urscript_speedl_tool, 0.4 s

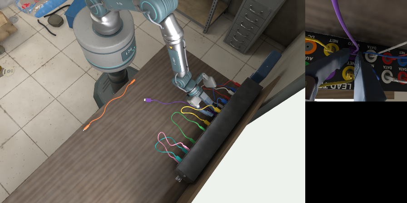R 329 1009 370, 71 50 -49, 62 -13 77, 18. Base. Camera 1067, 1 92 38, 100 -1 0

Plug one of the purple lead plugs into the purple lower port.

speedl(in_tool([-0.012, 0.000, 0.017, -0.03, -0.16, -0.01]), a=5)
rq_move(255)
set_base([0.000, 0.000, 0.000])
